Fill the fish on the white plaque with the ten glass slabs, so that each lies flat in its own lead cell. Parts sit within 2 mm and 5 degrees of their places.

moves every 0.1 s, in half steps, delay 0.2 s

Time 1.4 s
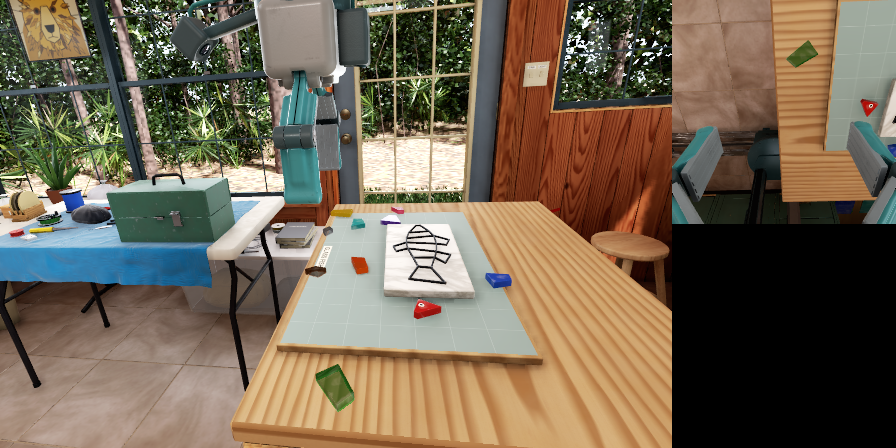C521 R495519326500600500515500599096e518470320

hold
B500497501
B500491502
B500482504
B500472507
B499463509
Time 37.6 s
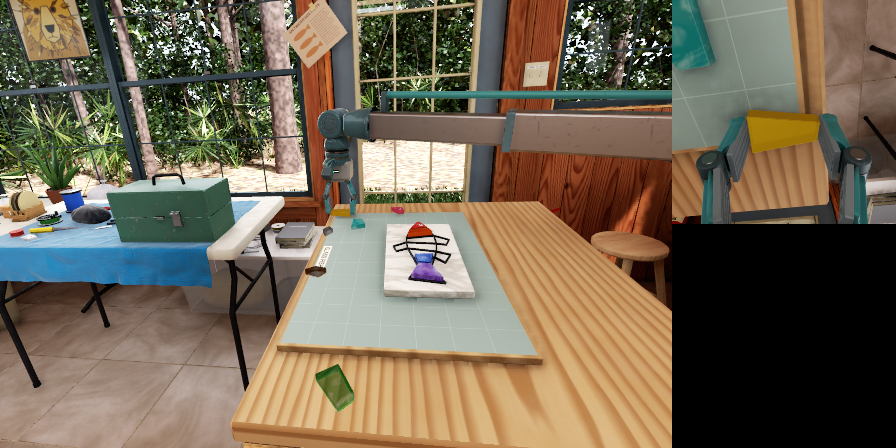C521 R499578487500600500403500525055e521522475

R524448463500498500500
R543458438500496500500
R564474409500494500500
R579488391500494500500
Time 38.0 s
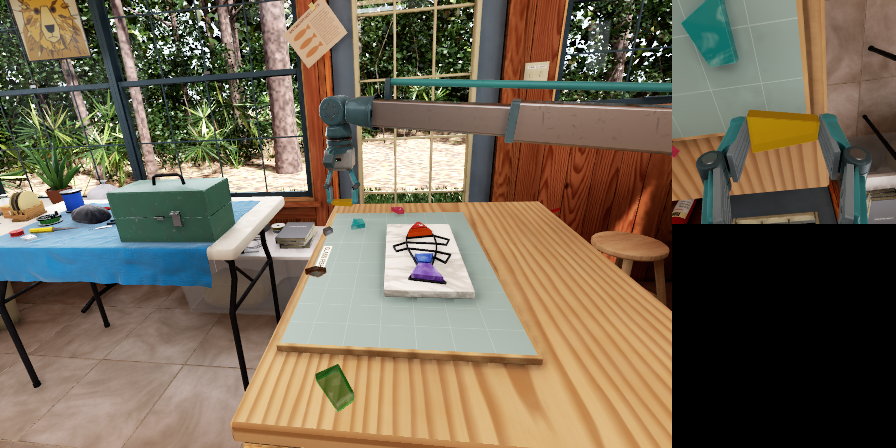C521 R501569484500600500403500525055e522515473

R585498380500494500500
R587500376500492500500
R587500376498492500500
R587500374498492500500
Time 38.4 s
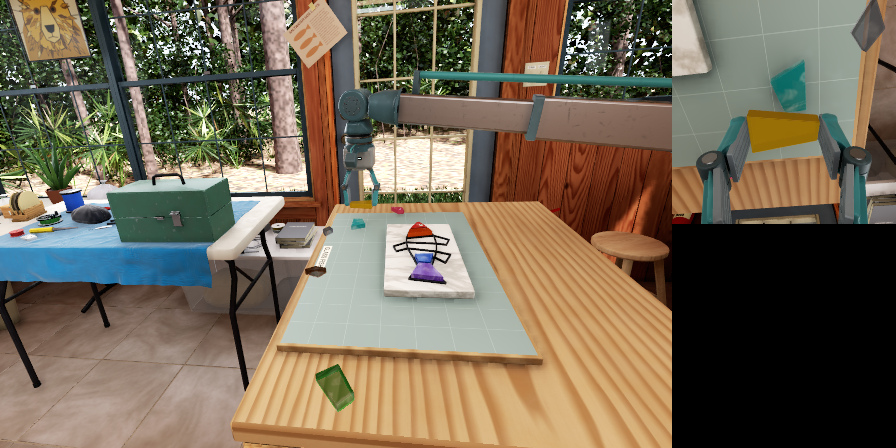C521 R514567465500600501402500521055e535513457

R587500374498492500500
R585502376500492500500
R579506387500494498500
R569512402500494498500
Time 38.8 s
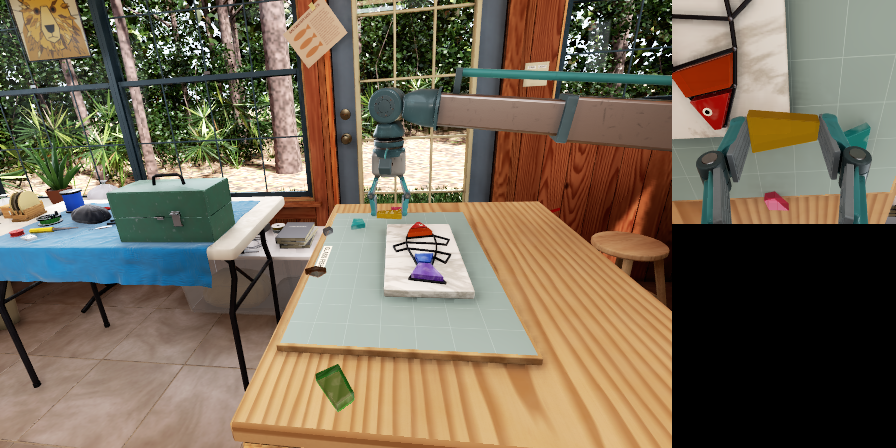C521 R528567444500600500401500517055e550513438

R550516431
R531516457
R515510480498498500500
hold
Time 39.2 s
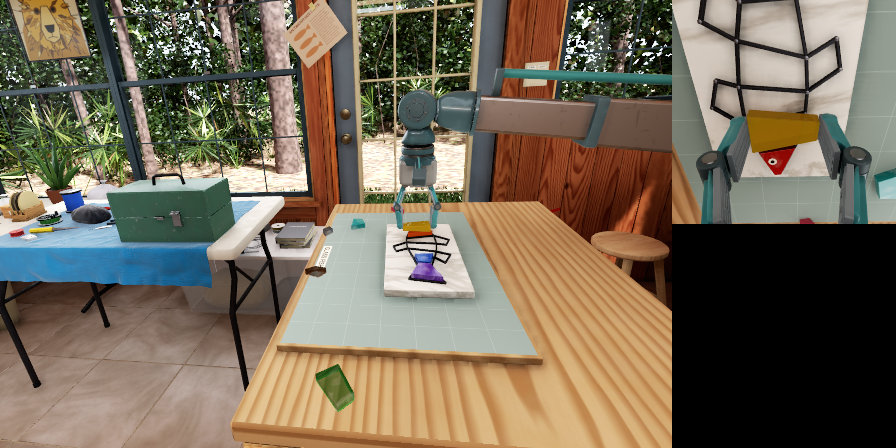C521 R539569429500600501401500514055e562515422

hold
hold
R500506500
R500512500
R500518500
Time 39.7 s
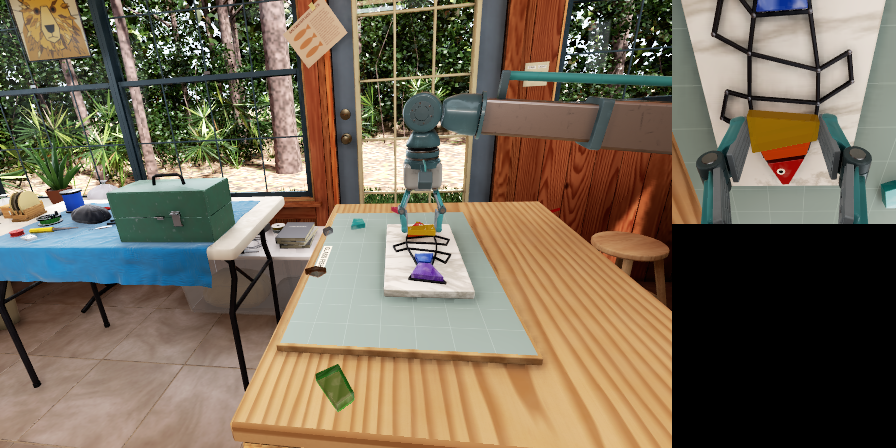C521 R540570427500600500401500513055e564516420

R500520500
R500518500
R500516500
hold
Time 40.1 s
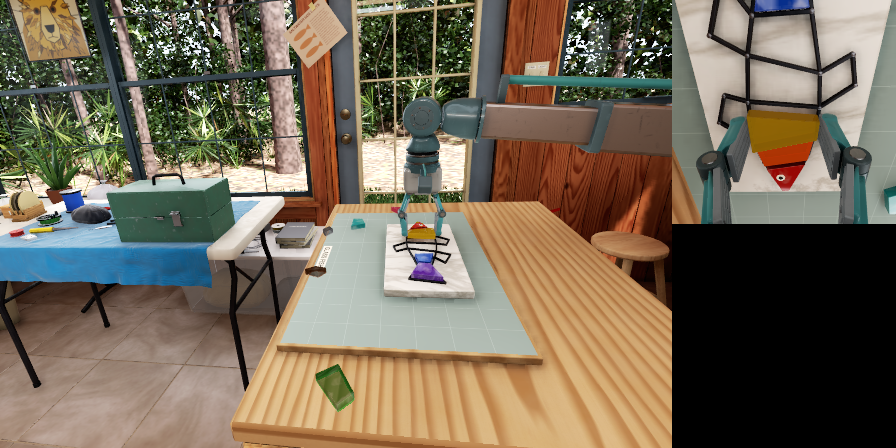C521 R540572427500600500401500513055e564518420

hold
hold
R500500500500500500510
R500500500500500500506
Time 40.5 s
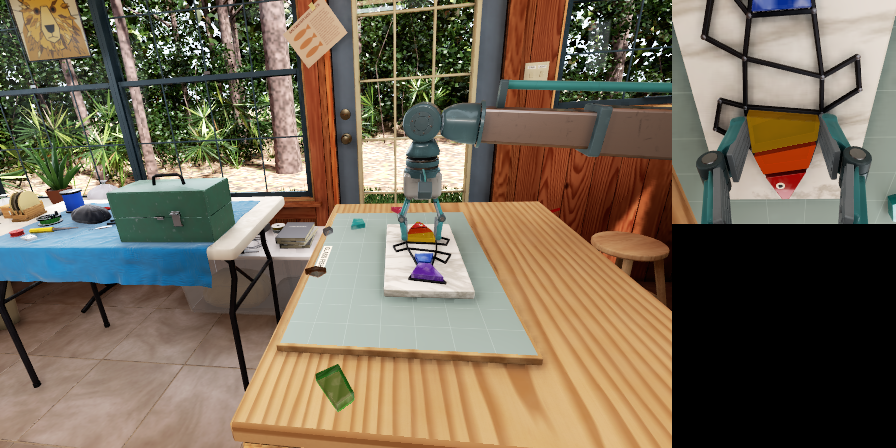C521 R540574427500600500401500513055e564520420

hold
hold
hold
R500492500
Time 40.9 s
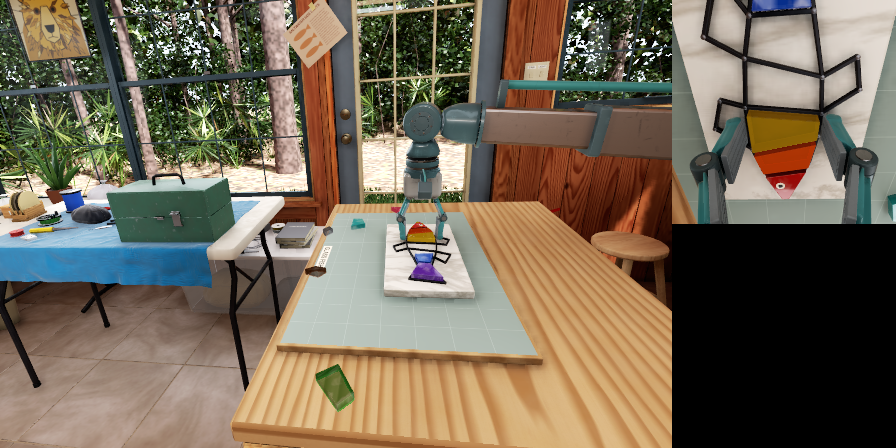C521 R540574427500600500401500513061e564520420

R500482500
R499472504500504500500
R499468516500512500483
R499472542500532500500
R500480573500556500500
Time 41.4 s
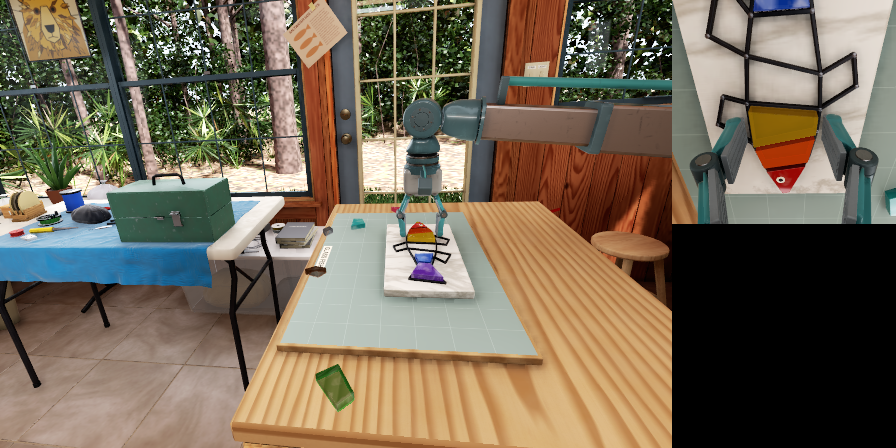C521 R540572427500600500401500513061e564517420

R501490608500580500500
R501496630500598500500
R499500644500608500500
R500500648500612500500
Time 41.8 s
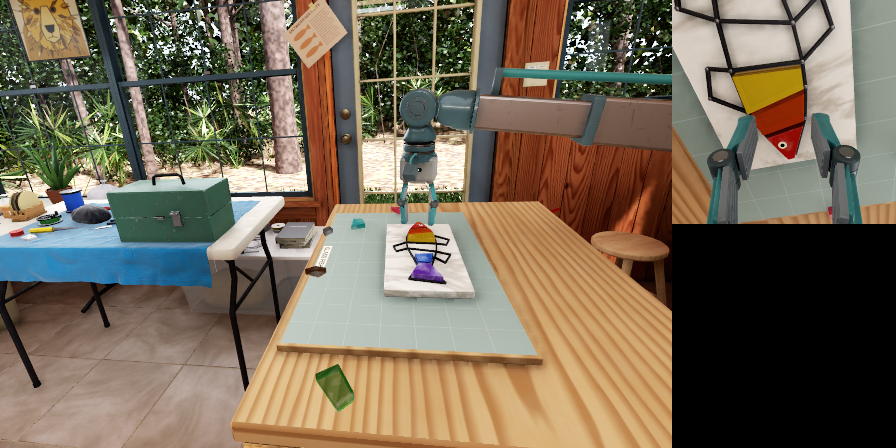C521 R540568437500600500408500540044e564514429

R500500648500614500500
R500502646502612498500
R500506634502602498500
R499512615502590500500
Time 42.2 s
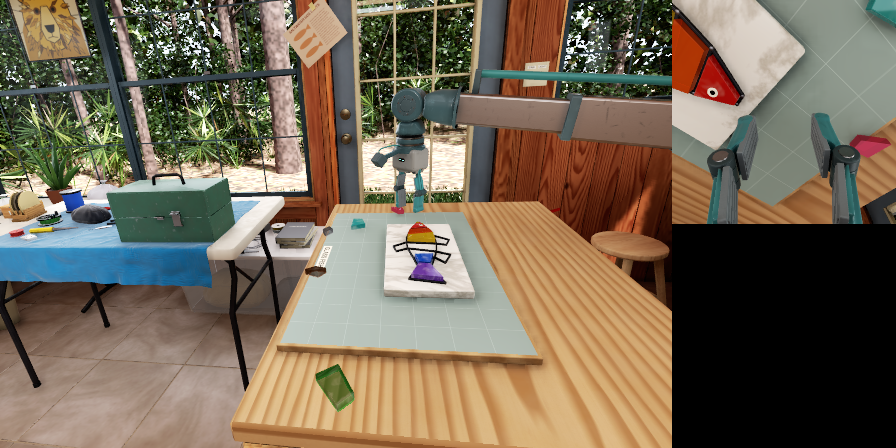C521 R541568462500600499450500587044e563514451

R501514583500564500500
R501514553500540500500
R500510524500520500500
R500504510
